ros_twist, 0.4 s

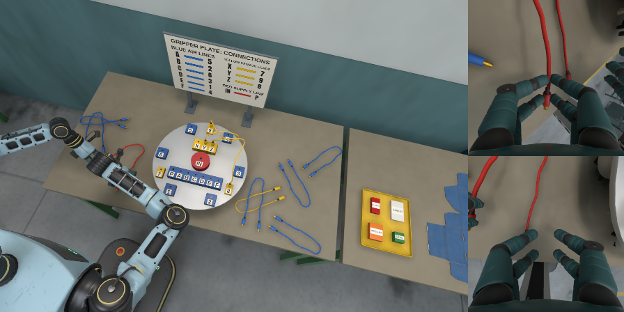R 420 41 879, 14 1 -99, 23 -97 2, 23, tips 19 -20 131, 19 20 131, -19 20 131, -19 -20 131. L 446 183 845, -11 -49 -87, -33 -81 49, 0, tips 19 13 130, 19 -3 125, -19 -10 128, -19 13 130. Base. Camera 212 -443 1939, 41 9 -91, 36 -93 7

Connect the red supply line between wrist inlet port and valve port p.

right_twist: {linear: {x: -0.002, y: 0.082, z: -0.086}, angular: {x: -0.01, y: 0.25, z: -0.36}}
right_gripper: {position: 0.023}
right_thumb: {thumb_x: 0.000, thumb_y: 0.000, thumb_z: 0.000}
right_index: {index_x: 0.000, index_y: 0.000, index_z: 0.000}
right_middle: {middle_x: 0.000, middle_y: 0.000, middle_z: 0.000}
right_ring: {ring_x: 0.000, ring_y: 0.000, ring_z: 0.000}
left_twist: {linear: {x: 0.006, y: 0.004, z: -0.001}, angular: {x: -0.42, y: 0.09, z: 0.09}}
left_gripper: {position: 0.000}
left_thumb: {thumb_x: 0.000, thumb_y: 0.000, thumb_z: 0.000}
left_index: {index_x: 0.000, index_y: 0.000, index_z: 0.000}
left_middle: {middle_x: 0.000, middle_y: 0.000, middle_z: 0.000}
left_ring: {ring_x: 0.000, ring_y: 0.000, ring_z: 0.000}
cmd_vel: {linear: {x: 0.000, y: 0.000}, angular: {z: 0.000}}
